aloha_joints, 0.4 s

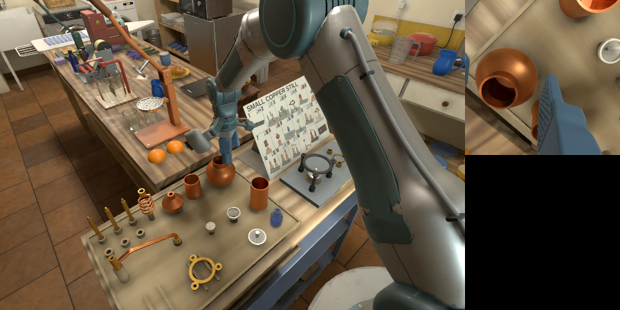R joints 21 45 90 0 45 -46, 598 -216 168, -2 0 -100, -42 91 1, 70. Torso joints 312. Base. Camera 148 234 738, 52 -55 -66, -74 -67 -3
[0.362, 0.788, 1.572, -0.004, 0.794, -0.797, 0.78, 0.312, 0.000, 0.000, 0.000]

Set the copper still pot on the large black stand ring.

[0.330, 0.920, 1.368, 0.001, 0.853, -0.637, 0.78, 0.312, 0.000, 0.000, 0.000]
